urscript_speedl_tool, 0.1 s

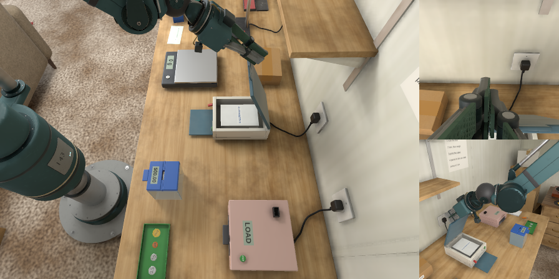R 137 529 587, 78 63 -1, -2 0 -100, 0. Camera 1581, -2 88 48, 100 3 0

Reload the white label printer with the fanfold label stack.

speedl(in_tool([-0.212, 0.000, -0.031, 0.02, -0.41, -0.09]), a=5)
rq_move(255)
